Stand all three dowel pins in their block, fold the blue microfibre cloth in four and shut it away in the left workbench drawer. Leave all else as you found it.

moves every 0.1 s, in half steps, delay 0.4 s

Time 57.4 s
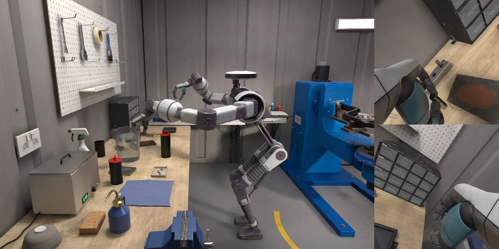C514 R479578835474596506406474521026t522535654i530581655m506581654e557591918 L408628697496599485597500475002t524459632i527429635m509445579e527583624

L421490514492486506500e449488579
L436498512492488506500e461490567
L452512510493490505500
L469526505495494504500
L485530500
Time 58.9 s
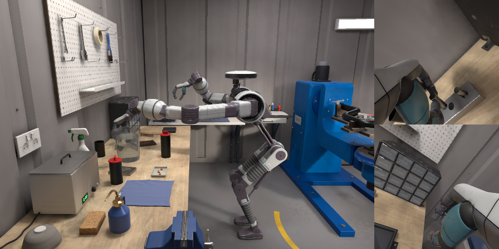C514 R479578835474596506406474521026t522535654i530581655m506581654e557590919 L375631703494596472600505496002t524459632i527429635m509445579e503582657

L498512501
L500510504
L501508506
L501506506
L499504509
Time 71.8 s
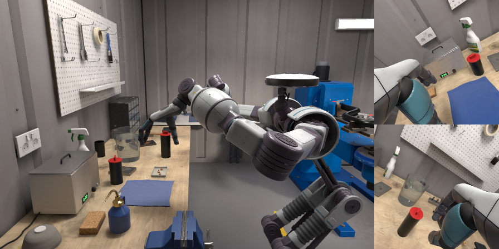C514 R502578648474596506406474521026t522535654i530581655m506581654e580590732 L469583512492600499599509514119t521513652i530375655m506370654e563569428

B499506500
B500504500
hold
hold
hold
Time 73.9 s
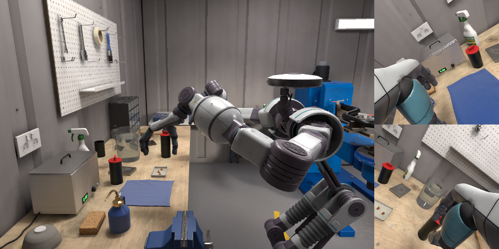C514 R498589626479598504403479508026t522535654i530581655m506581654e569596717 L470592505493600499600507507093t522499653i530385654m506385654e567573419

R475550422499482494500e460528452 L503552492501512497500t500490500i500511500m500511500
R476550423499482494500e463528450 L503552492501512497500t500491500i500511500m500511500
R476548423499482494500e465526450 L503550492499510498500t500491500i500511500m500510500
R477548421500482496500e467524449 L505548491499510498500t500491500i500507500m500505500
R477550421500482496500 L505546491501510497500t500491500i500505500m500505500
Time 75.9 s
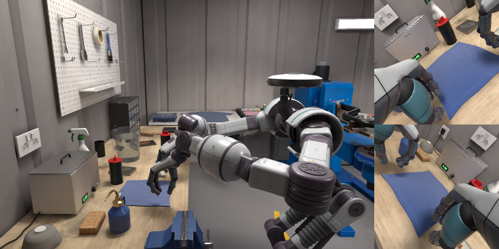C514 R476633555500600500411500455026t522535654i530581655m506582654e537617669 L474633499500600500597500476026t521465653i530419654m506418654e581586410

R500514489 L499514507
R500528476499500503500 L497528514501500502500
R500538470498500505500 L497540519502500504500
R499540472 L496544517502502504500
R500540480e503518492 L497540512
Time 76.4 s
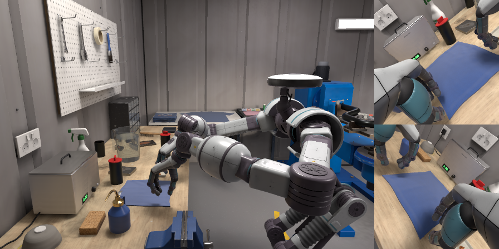C514 R476633554500600500411500455026t522535654i530581655m506582654e537617669 L474634499500600500597500476026t521465653i530419654m506418654e581586410

R500538489e506516499 L498536505501500502500
R498532496e508514503 L499528503
R500524500 L500522500
R503518501 L500512500
Rt500499500 L500512500
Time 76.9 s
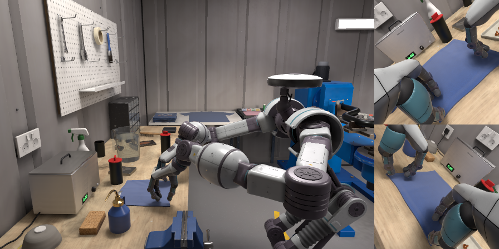C514 R476643548498600499411498455026t522535654i530581655m506582654e537623666 L473643503498600501597502475026t521465653i530419654m506418654e579590411

hold
Lm499501501
R497516499t501501500i500497500m500498500 Lt501499500i500501500
R496512500500498500500t501504500i500494500m500495500 L497510499t501496500i500505500m500504500
R495510498 L497510497m500506500
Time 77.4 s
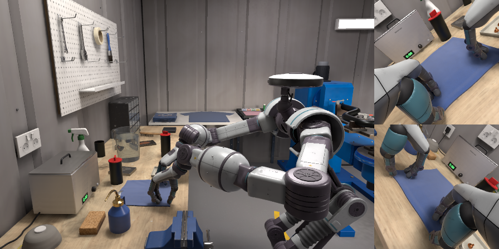C514 R477646548497600499411497455025t521536653i530582655m506582654e538624666 L473646503497600501597503476025t521464653i530419654m506418654e579591412

R495510498t500504500i500494500m500495500 L495508498i500505500
R495508498498500501500t500504500i500494500m500495500 L493508499500498500500t500497500i500505500m500505500
R495508498t500504500i500493499m500495500 L493508499t500497500i500505500m500505500
R495508498t501504500i500493499m500495500 L493506499t500497500i500505500m500505500
R492508497500500500500t501505500i500494500m500495500 L491508499501500502500t500496500i500506500m500505500
Ri500495500m500495500 L491508499t500496500i500506500m500505500
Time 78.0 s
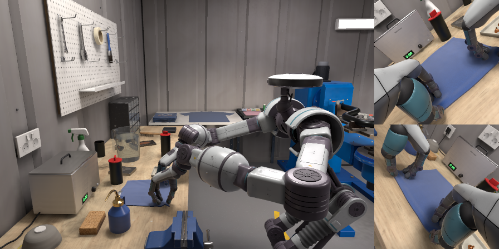C514 R476646547497600498411496454015t521540653i530574655m506575655e538624665 L472646503497600501597503476016t521461653i530425655m506425654e579591412

R496506500t500505500i500494500m500495500 Lt500496500i500506500m500505500
Rt500505500i500494500m500495500 L497506499t500496500i500506500m500505500
R497508499500500500500t500506500i500494499m500494500 Lt500495500i500507499m500505500
Rt500502499m500493499 L499508498t500495500m500506500
Rt501510497i499493498m500496498 Lt500496500
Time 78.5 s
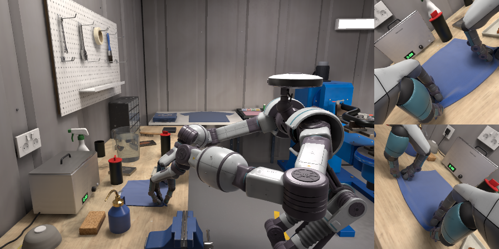C514 R475645547496600498411496454003t521544654i530566655m506568655e538624665 L471646504496600501597504476003t521457653i530433655m506433655e578591412

R499510503500500500500t502520494i499488495m500494496 Lt501489497i500508497m501504498
Rt503528490i499483493m501491495 Lt502480493i499514495m501507496
Rt503530489i499483493 Lt503473490i499518493m501509495
hold
R498506501i495491496
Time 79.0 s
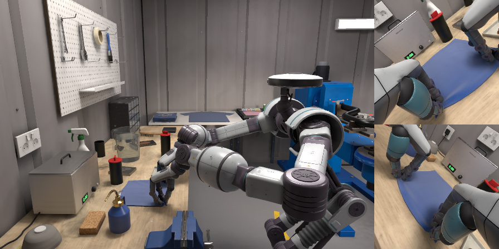C514 R474645546496600498411495454000t521543654i530562655m506565656e537624665 L471646504496600501597505476000t521455654i530437655m505437656e578591412

R500500500i494492496 L499500498i495506497
R503492501i496490495 L504492498
R513480501i499487494 L513482499i496508496
R526470500 L525470498i499511495
R539470499i496491496 L540470498
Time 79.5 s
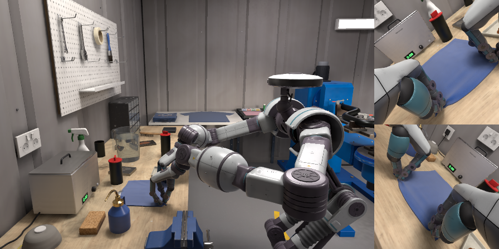C514 R475645546496600498411495454000t519548653i529558653m506564655e538624665 L471646504496600501597504476000t520451653i533446652m506437655e579591412

R548476499i495494497 L549476498
R545484498i496492496 L545486498i497508496
R536490498i497489495 L536490498
R521496498 L522496499i497509496
R508498499 Li498511495
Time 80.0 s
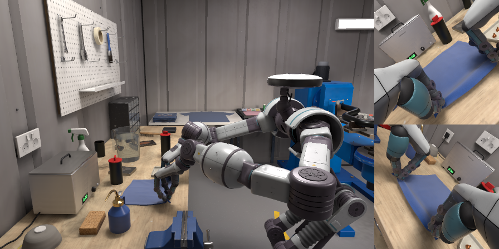C514 R481640546496600497411495454000t519548653i532555652m506564655e537623665 L477640503496600501597505476000t518452653i532446652m506437655e582589410

hold
Rt507525491
hold
hold
R487488499497502503500e497490503 L486488504500502504500
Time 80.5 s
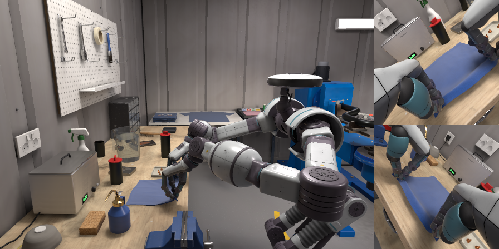C514 R487638546496600498411495454000t517548653i526557653m506565655e538623666 L484638503496600501597504476000t518451653i530444653m506437655e587588407

R470478500496504506500 L470476506501504508500
R457472501498504505500 L456470508501504508500
R451474502499504503500 L447472508500504504500e467492514
R442478501502504499500 L440474508500504500500
R436482503502502495500 L436478508498504494500
R434490504504502489500 L433488507497502488500
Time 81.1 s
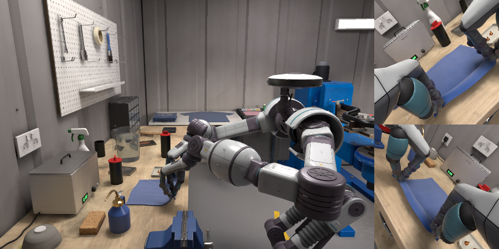C514 R484635546494600496411493455000t517548653i527557653m506565655e537621666 L481636504493600502597507475000t518451653i530444653m506437655e586588408

R435498506505500487500e482472473 L431496508496500486500
R435506506505500487500e482470473 L431506506496500485500
R439514505506500489500e485480470 L433514505496500485500
R444522507506500489500 L439524505496500486500
R450528506505500491500 L444530502496500491500
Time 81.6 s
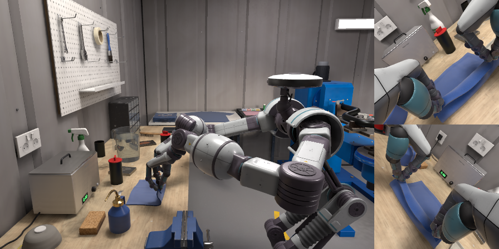C514 R469630546497600498409497458000t516548653i527557653m506565655e533616661 L465630506496600501596504472000t518451653i530444653m506437655e573587415

R457530506504500494500 L454532500497500493500
R465530504504500494500 L463530501498500494500e472500525
R474524505 L472524501498500496500e478500520
R480518504501500497500 L478518501
R490510502 L489510500497500499500
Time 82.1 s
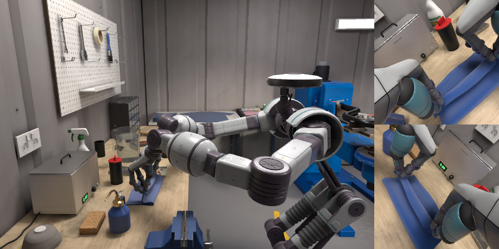C514 R454634548509600504410510458000t516548653i527557653m506565655e529611653 L449635507510600497595490472000t518451653i530444653m506437655e557588427

hold
R500500500
hold
L500500500t506477491
Rt507515494i502496498m500498497 Lt505485494i500501499m500503496
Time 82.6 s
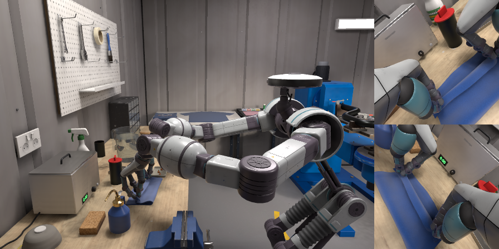C514 R448640549513599505410514458000t516548653i527557653m506565655e528612649 L442641507514599496595486472000t518451653i530444653m506437655e551589432

R498500501t505497499i503512502m500510499 L498502501t504501499i500488502m500492499
R496500502t505485500i501522502m500517499 L496500500t504512501i501479503m500486500
R496500500t505482501i501524502m500516500 L496500500501500502500t504515501i501478501m501485500
R493498499498500505500t502487501i501518500 L492498501502500506500t502511501i500485500
R487496501496500511500t500495500i501508499 L489496500505500511500t500504500i499494500m500496500
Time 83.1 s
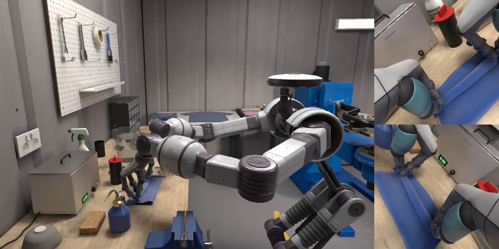C514 R448640549513599505410514458000t516548653i527557653m506566655e528612649 L442640507514599495595486472000t518451653i530444653m505436655e551589432

R483494505494500516500 L485492500505500517500
R480488504491498519500 L482486499507500521500
R482466503491488519500 L493460499507498521500
R486444504493478514500i500500501e502482525 L513436499506498519500
R497442503495470509500e501478522 L543442499506496524500
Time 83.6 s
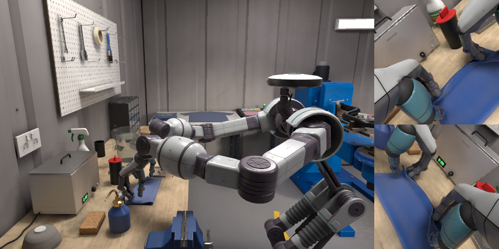C514 R446640549509599504410510458032t522532653i530584654m506584655e528612650 L440640507510599497595490472024t522464653i530420655m506419654e552589432

R505458507495466504500e502486519 L571470498506494530500
R509480505494466502500e503498518 L584492497506492534500
R509490505496466500500 L582502498508492534500
R508500508496464500500 L580506498508492534500
R508502508496464500500 L578508499508492534500e584512457
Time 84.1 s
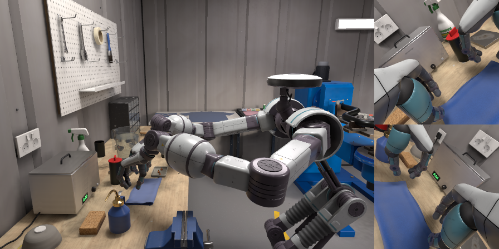C514 R441630550496600498416495445033t521531653i530585655m506584655e529611655 L441629507491600502596510474025t521465653i530419655m506419654e559589425

R509506507496464502500 L576508500506492534500
R509504507496464502500 L574510499506494534500
R509506507496464502500 L569514499507496536500
R509506507496466500500 L563516499507496536500
R509506507497466499500 L559518501504496535500
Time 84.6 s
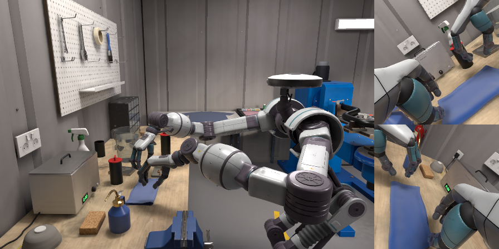C514 R444627551495600493438491422033t521531653i530585655m506584655e531611659 L461628507460591507590541482025t521465653i530420655m506419654e582593410

R509506505498468501500 L557518502504498535500
R508504503498472501500 L557520502505498537500
R506506504498476501500 L559524501505498537500
R506508504497478499500 L564528503503498538500
R505512502497482499500 L568532506503498538500e515524500
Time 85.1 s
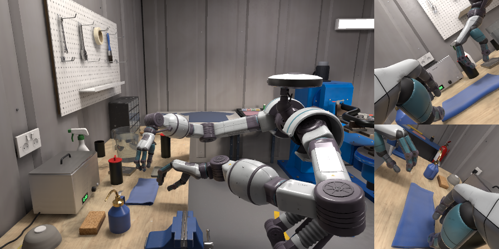C514 R446628553496599488466487407033t521531653i530585655m506584655e531614658 L477629506433574510573568489025t521465653i530420655m506419654e600597403

R503516501500488500500 L576540509502496536500
R501520502500492500500 L582548513502496536500
R501514502 L588558517504496535500
L589564519504496535500
L580576520502496536500
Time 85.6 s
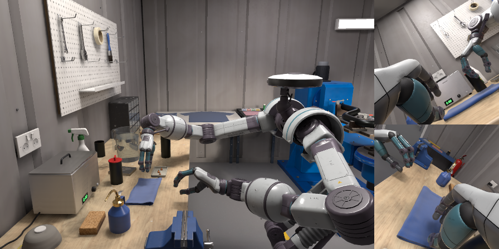C514 R448630554498599485487485402033t521531653i530585655m506584655e531616655 L493634507413547511547588494025t521465653i530420655m506419654e608601402

L570588520502494534500e484594538
L553596521503494532500e478598544
L537596521501496528500
L528592519501496523500
L520580515500496520500
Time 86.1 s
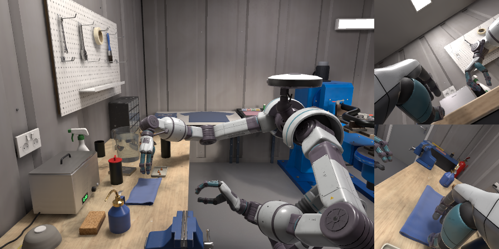C514 R448633554498599484491484402033t521531653i530585655m506584655e531617655 L515646510402517509517599498025t521465653i530420655m506419654e609617406

L510568513500496515500
L500558511500496511500e485548537
L490542507501498506500
L481526502
L487512499500498500500
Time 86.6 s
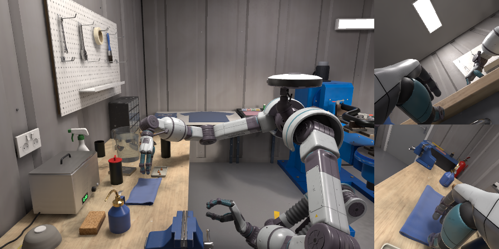C514 R448633554498599485491485402033t521531653i530585655m506584655e531617655 L525668515400493506493600501025t521465653i530420655m506419654e606640417

L496504500
hold
hold
R504520500502496499500
R506538499502494499500
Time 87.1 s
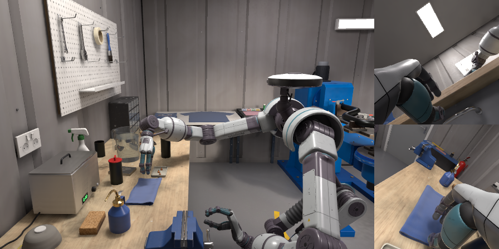C514 R448633554498599485491485402033t521531653i530585655m506584655e531617655 L523677516401487505487599501025t521465653i530420655m506419654e603648423

R506548499e506518504
R504544500500498500500
R503536501
R503528501500498500500
R500516500
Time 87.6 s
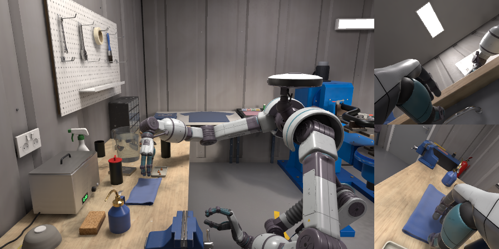C514 R449637554499599485493485401033t521531653i530585655m506584655e532618654 L523677516401487504487599501025t521465653i530420655m506419654e603648424

hold
hold
Ri500497500m500498500
Rt500503501i500493500m500495500
R500506500m500495500
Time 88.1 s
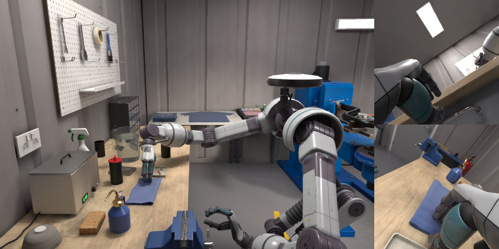C514 R450645554499599485495485401033t521532653i530585655m506584655e533622655 L523677516401487504487599501025t521465653i530420655m506419654e603648423

R499508498498500501500t500504500i500493499m500495500
R498508496t500506500i500493500m500495500
R499508494496500500500t500507500i500494500m500495500
R499508492494500501500i500494500m500495500
R499508494491500499500t500506500i500493500m500495500
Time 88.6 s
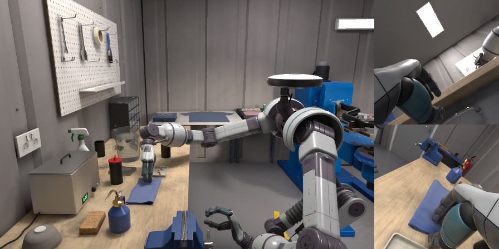C514 R450645554499599485495485401026t521533654i530578655m506580655e533622655 L523677516401487504487599501025t521465653i530420655m506419654e603648423

R499508494491500499500t500507500i500493500m500495500
R499508494491500499500t500507499i500493499m500494499
R499508494491500499500t500509499i500492498m500494499
R499510494494500501500t500505499i500496499m500495500
R498508496m500495500
